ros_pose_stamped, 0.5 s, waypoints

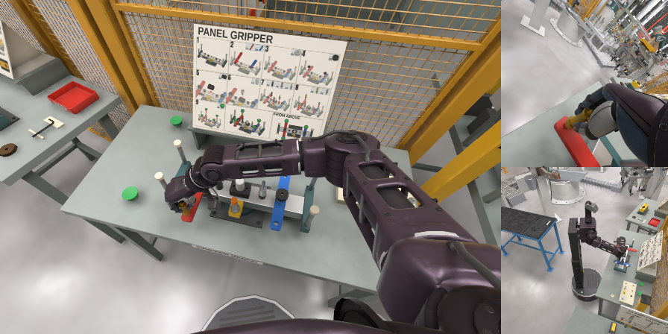R 413 130 124, 2 8 -100, 4 100 8, 8, tips 12 25 104, 21 46 105, 6 45 105, -9 36 47, -18 35 43. Base. Head -8 55. Camera 123 -11 690, 57 -8 -82, -14 -99 0
pose: {position: {x: 0.4126, y: 0.1300, z: 0.1237}, orientation: {x: 0.019, y: 0.999, z: 0.038, w: 0.008}}
gripper: {position: 0.0076}
thumb: {thumb_x: 0.0124, thumb_y: 0.0250, thumb_z: 0.1042}
index: {index_x: 0.0214, index_y: 0.0456, index_z: 0.1054}
middle: {middle_x: 0.0058, middle_y: 0.0448, middle_z: 0.1052}
ring: {ring_x: -0.0088, ring_y: 0.0361, ring_z: 0.0473}
little: {little_x: -0.0184, little_y: 0.0349, little_z: 0.0427}
base: {forward: 0.0000, left: 0.0000, turn_left: 0.000}
head: {pan: -0.141, tilt: 0.959}

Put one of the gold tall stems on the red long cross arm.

pose: {position: {x: 0.4124, y: 0.1301, z: 0.1069}, orientation: {x: 0.019, y: 0.999, z: 0.042, w: 0.009}}
gripper: {position: 0.0000}
thumb: {thumb_x: 0.0149, thumb_y: 0.0381, thumb_z: 0.1002}
index: {index_x: 0.0184, index_y: 0.0381, index_z: 0.1029}
middle: {middle_x: 0.0051, middle_y: 0.0389, middle_z: 0.1023}
ring: {ring_x: -0.0091, ring_y: 0.0355, ring_z: 0.0472}
little: {little_x: -0.0180, little_y: 0.0349, little_z: 0.0427}
base: {forward: 0.0001, left: 0.0002, turn_left: 0.000}
head: {pan: -0.139, tilt: 0.959}
